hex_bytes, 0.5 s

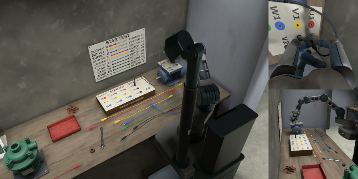R 233 1060 1548, -9 90 42, 26 -39 88, 0, tips 0 -20 158, 28 0 158, 0 -23 99, -22 0 157. Base. Camera 2006, -4 67 74, 100 7 0

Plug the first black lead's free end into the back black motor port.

85782B78D7985F479DFFF800800800800800800800800800800800800800800800
